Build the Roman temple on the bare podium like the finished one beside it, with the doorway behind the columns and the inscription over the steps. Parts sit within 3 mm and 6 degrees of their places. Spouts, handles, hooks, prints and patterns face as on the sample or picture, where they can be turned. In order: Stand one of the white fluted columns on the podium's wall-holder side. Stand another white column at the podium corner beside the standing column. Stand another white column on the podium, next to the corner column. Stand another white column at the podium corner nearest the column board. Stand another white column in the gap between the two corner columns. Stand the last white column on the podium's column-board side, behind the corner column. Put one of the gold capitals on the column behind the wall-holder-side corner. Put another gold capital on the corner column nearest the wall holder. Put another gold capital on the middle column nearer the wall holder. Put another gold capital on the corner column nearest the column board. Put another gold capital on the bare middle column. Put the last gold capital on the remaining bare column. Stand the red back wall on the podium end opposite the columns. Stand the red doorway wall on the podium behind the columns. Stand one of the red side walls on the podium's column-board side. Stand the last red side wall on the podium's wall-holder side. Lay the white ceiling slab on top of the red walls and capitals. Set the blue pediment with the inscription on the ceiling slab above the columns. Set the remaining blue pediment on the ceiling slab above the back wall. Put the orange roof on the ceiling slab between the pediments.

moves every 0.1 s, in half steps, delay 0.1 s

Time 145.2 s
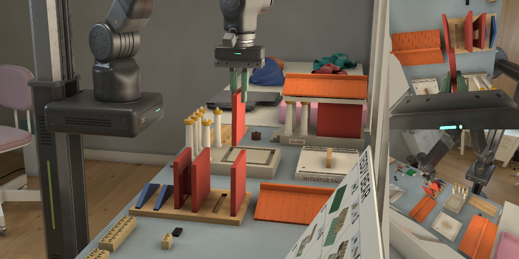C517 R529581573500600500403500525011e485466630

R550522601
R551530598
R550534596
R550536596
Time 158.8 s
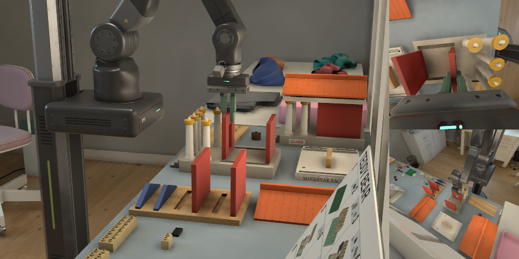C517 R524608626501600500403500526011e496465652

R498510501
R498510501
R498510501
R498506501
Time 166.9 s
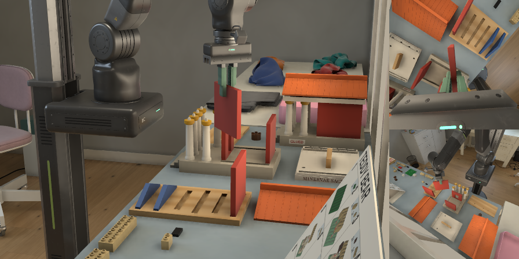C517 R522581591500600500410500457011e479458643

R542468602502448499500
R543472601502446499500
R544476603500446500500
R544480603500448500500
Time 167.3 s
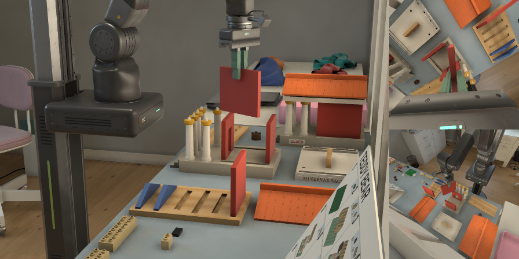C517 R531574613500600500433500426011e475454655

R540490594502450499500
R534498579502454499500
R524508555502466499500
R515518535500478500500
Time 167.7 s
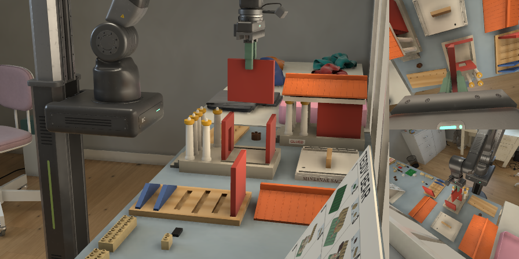C517 R540572633500600500464500407011e476453663

R508538523500490500500
R506560519
R505586511
R502602504
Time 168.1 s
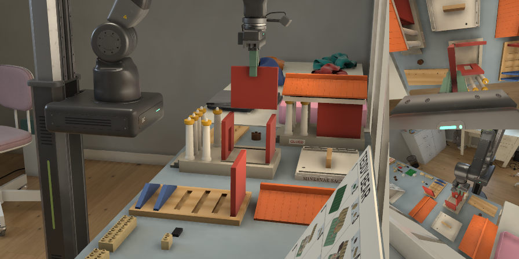C517 R543580639500600500474500403011e482456664

R498598501
R496584500
R496560500
R497538499
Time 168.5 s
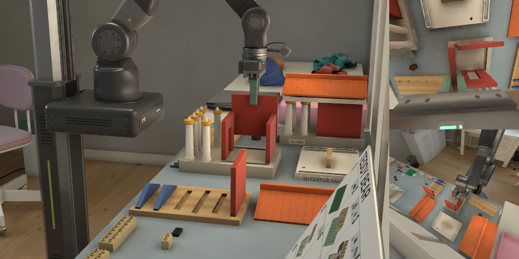C517 R543600639500600500474500403011e498464662

R498518501
R498504501
hold
hold
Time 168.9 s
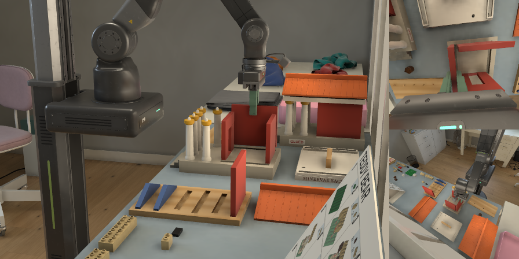C517 R543606639500600500474500403011e502467662

hold
hold
hold
R497498499
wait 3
R497500499
R496504495
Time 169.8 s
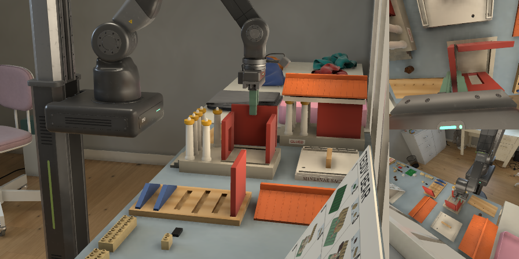C517 R543606639500600500474500403011e502467661

R495508493
R493508494
R495508498500498500500
R497508499
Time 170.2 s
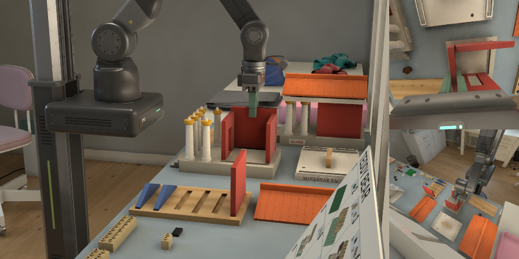C517 R542608638500600500474500403011e503468661

R500508500
R500510500
R498510501499500498500
R498510501
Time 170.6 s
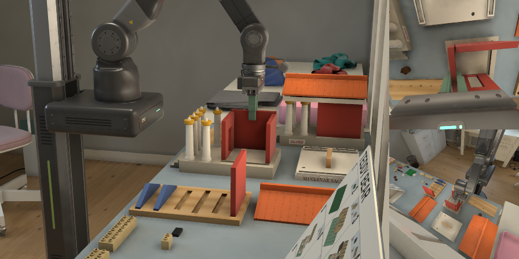C517 R542610638500600500475500403011e505470660

hold
R497504499
hold
hold
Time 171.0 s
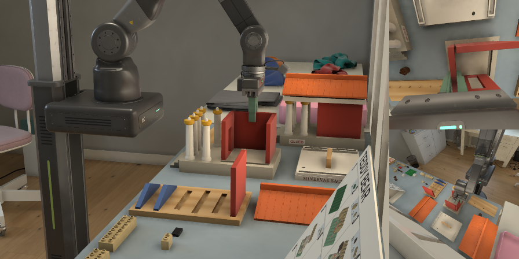C517 R542611638500600500475500403011e505470660

R498498501
hold
hold
hold
hold
R498500501500500500511
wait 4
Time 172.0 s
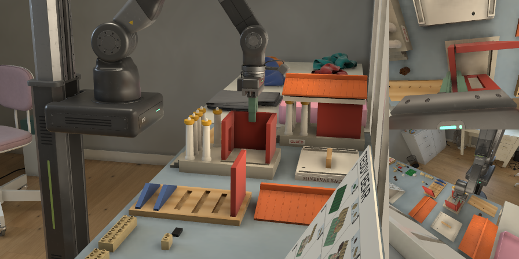C517 R542611638500600500475500403014e505470660

R497498499
hold
hold
hold
R498488501
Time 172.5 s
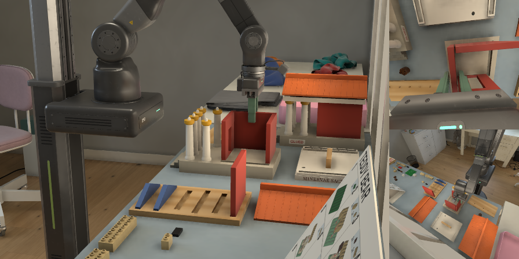C517 R542611638500600500475500403022e505470660

R498474501
R497452499
R496436491500502500500
R493440473500512500500
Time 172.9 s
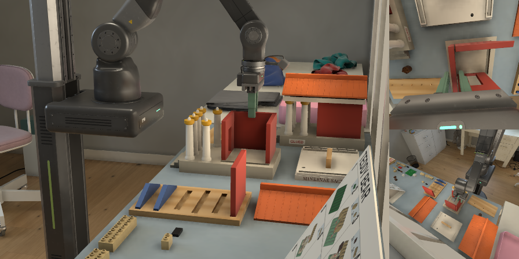C517 R542606638500600500475500403022e501467661

R490458452500526500503
R487478425500538500500
R483492405500548500500
R479500396500552500500
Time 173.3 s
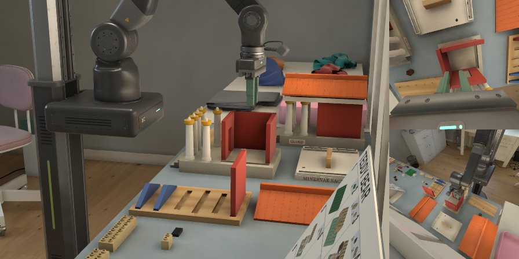C517 R540596628500600500458500409022e494463656

R480502393500552500500
R479502391500552500500
R478500392498552501500
R478500394498554501500
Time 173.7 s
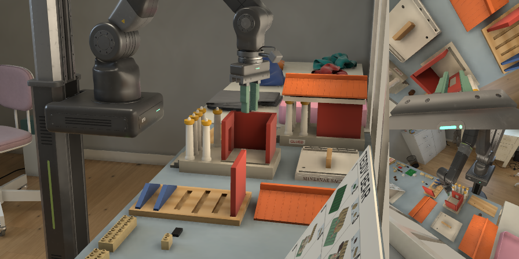C517 R536596605500600501427501432025e493466644

R478500394498554501500
R480500393497552499503
R480500393497552499500
R479500396500552500500
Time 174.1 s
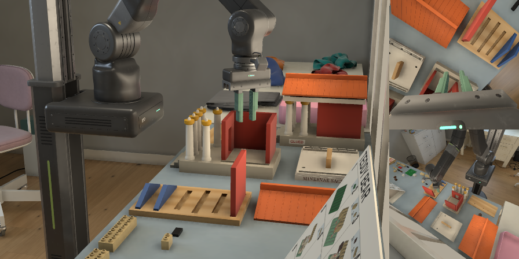C517 R532597581500600500406500465025e493470631

R479500396500552500504
R480502398498552501500
R481506406498548501500
R486520428498538501500
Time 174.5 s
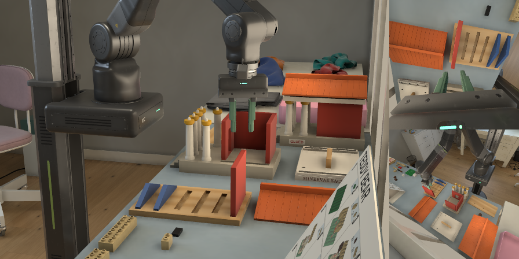C517 R528597558500600500400500504029e492477618

R489534450499526498500
R494538476499512498500
R497530493
R500514500498500501500
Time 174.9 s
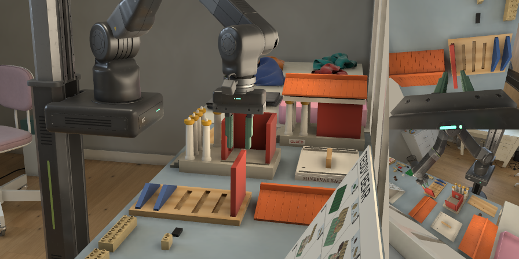C517 R526604546500600501403500524029e493485609

hold
hold
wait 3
R498498505
hold
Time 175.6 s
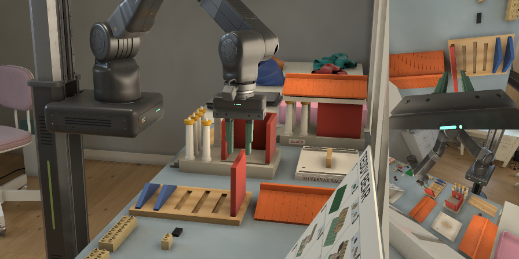C517 R526606546500600500403500524029e494486608

hold
hold
R499508503
R499520503500502500500
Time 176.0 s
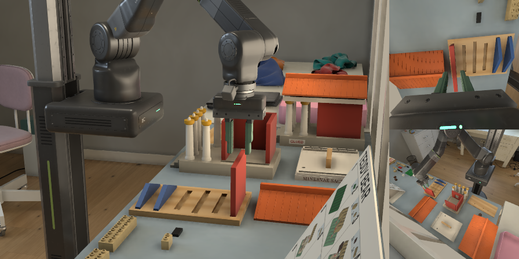C517 R526606546500600500403500524029e494486608

R499532503
R500536500
R498532501
R499522503
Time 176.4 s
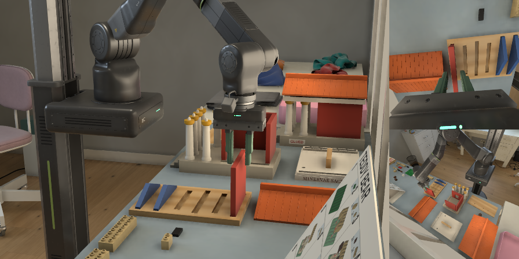C517 R526613546500600500403500525029e496489606

R499510503
hold
hold
R499498503500500500470
hold
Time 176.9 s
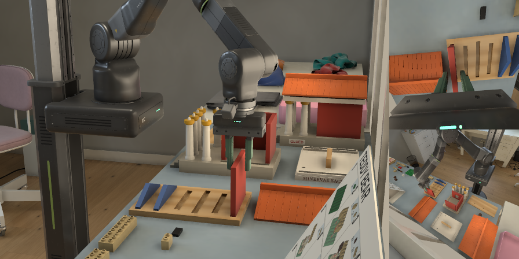C517 R526615546500600500403500525029e497491605

hold
hold
hold
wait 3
R498484501
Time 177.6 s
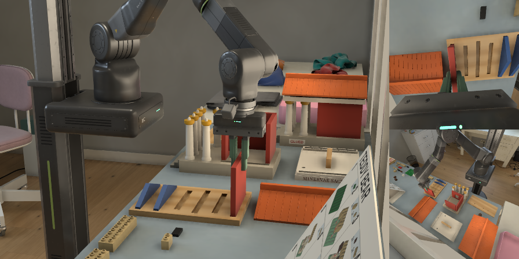C517 R526615546500600500403500525011e497491605

R499468503
R499448509
R500438515
R501446517500494500500
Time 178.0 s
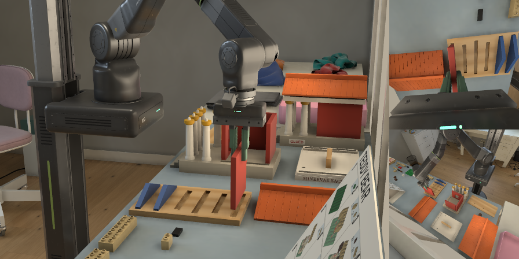C517 R526608547500600500403500525011e495487607

R501462522500486500500
R502468530500474500500
R505466541500464500500
R507466556500454500500
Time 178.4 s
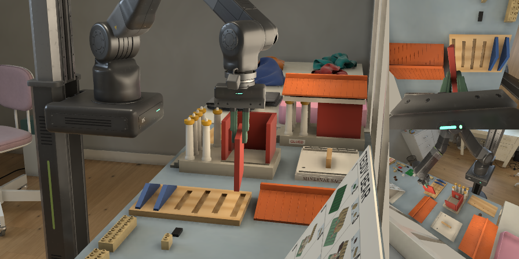C517 R527600552500600500401500511011e492481613

R507468567500448500500
R507468571500446500500
R507468573500446500500
R507468573502446499500
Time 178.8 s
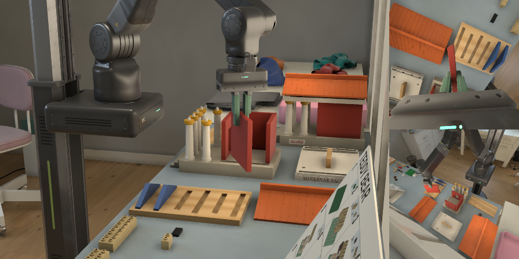C517 R528593566500600500404500473011e491473622

R507468573502446499500
R507468573500446500500
R509468572500446500500
R509468572500446500500
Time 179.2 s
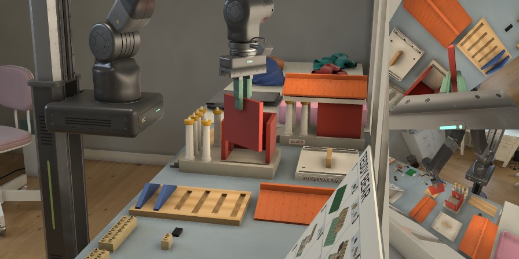C517 R530587581500600500422500437011e488466633

R507468573500446500500
R506472569500446500500
R505478563502450499500
R505488548502458499500
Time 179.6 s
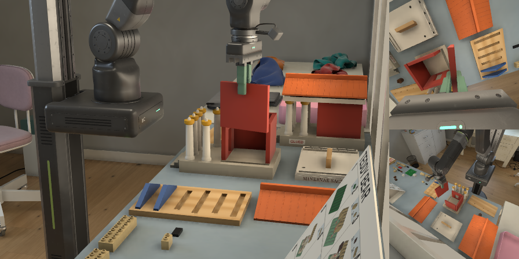C517 R532581596500600500453500412011e484460643

R502500536500466500500
R503512527500478500500
R501526523500490500500
R500552515
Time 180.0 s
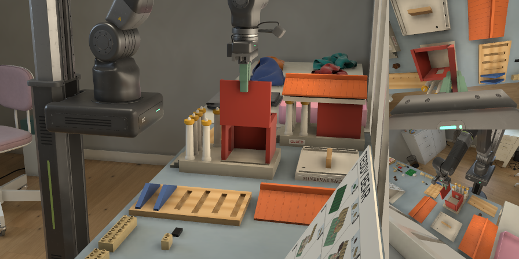C517 R533582603500600500473500404011e483459647

R499576509
R498586505500500500500
R499580503
R498560501
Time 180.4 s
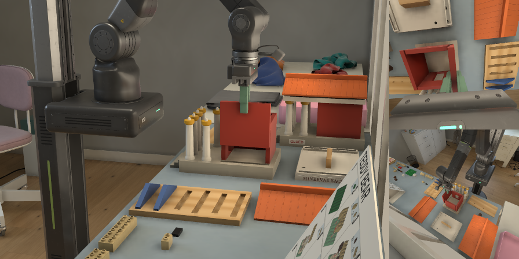C517 R533598605500600500474500404011e492465644

R496536502
R496514502
hold
hold
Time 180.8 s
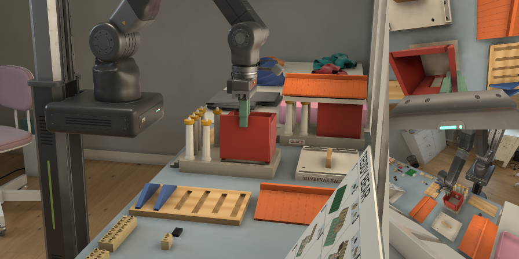C517 R533606605500600500474500404011e498469641

hold
R499500503
R500504504
R501508506
R501508506500498500500
R500508504
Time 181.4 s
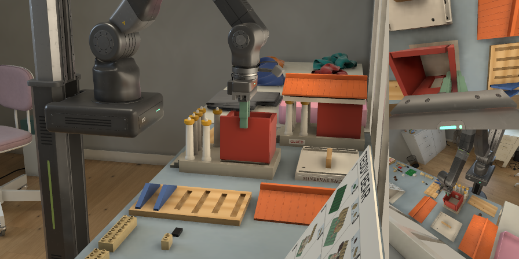C517 R534607605500600500474500404011e499470641

R499508503
R499510503
R499510503
R498510501
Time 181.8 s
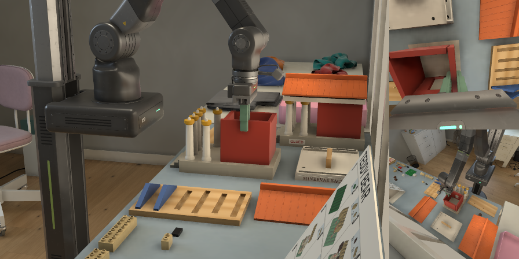C517 R534609606500600500475500403011e500471640

R498508501
R498506501
hold
hold
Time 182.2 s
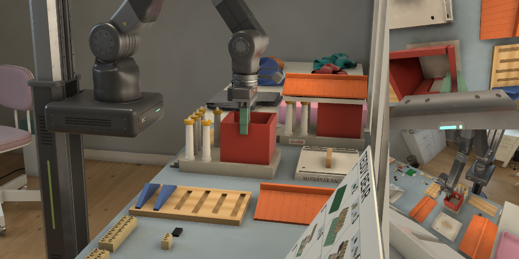C517 R534611606500600500475500403011e502472640

R498498501
hold
hold
hold
R498500501500500500511
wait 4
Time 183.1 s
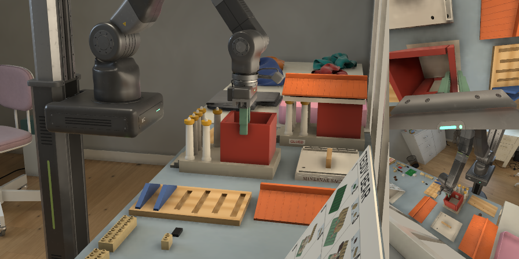C517 R534611606500600501475501403022e502472640

hold
R499486503
R499472503
R499454503
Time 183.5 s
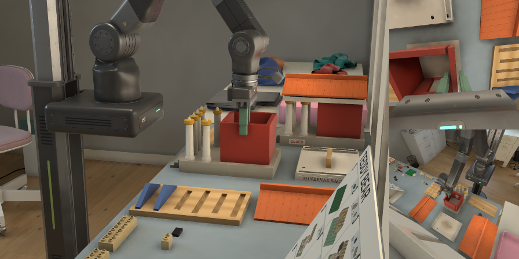C517 R534610606500600501475500403022e501472640

R499442503
R505444502
R512456503500496500503
R525476507500482500500
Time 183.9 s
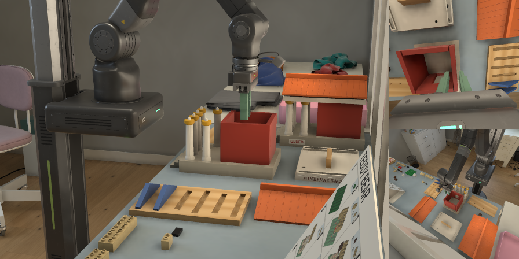C517 R534600606500600500475500403022e494466644

R537490510500466500507
R558504514500450500500
R578512519499438498504
R586518522499434498500
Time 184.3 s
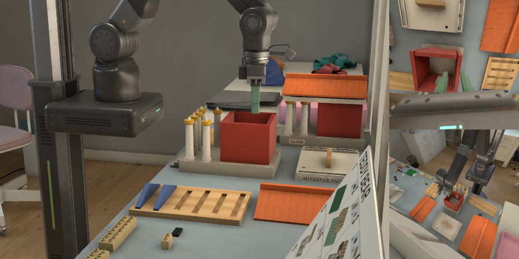C517 R543597608500600500498500400029e497467646

R587520521499434498500
R582522519500436500500
R580522518500438500500
R582524519499436498500
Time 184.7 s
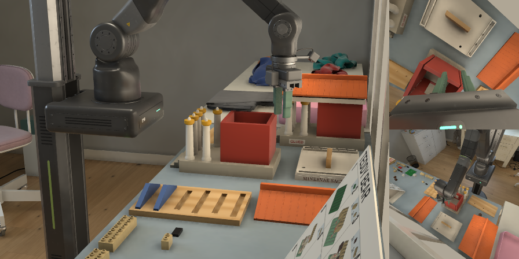C517 R561601612500600500545500411033e508475647

R587528521499434498503
R590532522499432498500
R587534519499434498500
R570534516501442497500
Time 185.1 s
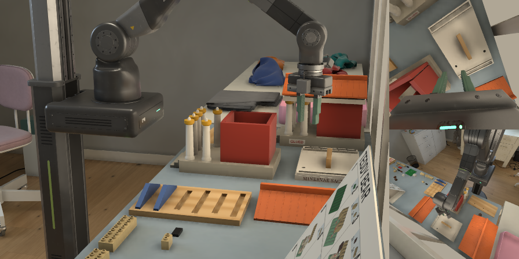C517 R580608616500600500582500442034e520486649

R549534512502454499500
R532536508500472500500
R522540506499488498500
R512536503499496498500
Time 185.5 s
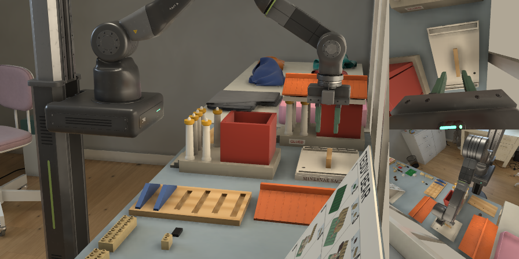C517 R592615619500600500596500473036e528497650

R503528501
R498514501
hold
hold
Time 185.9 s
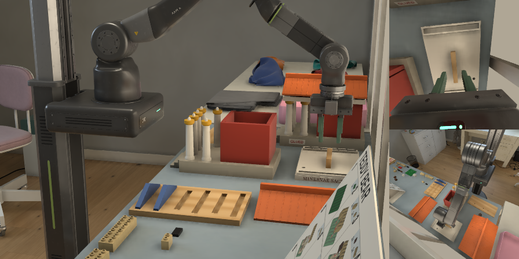C517 R594622619500600500597500475036e531502650

hold
hold
hold
R499498498
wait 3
R498508501
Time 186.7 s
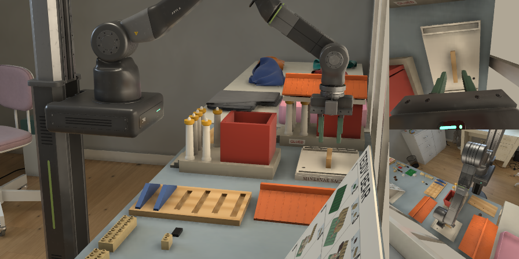C517 R594622619500600500597500475036e531502650

R500520500
R500534500
R500542500
R498544501
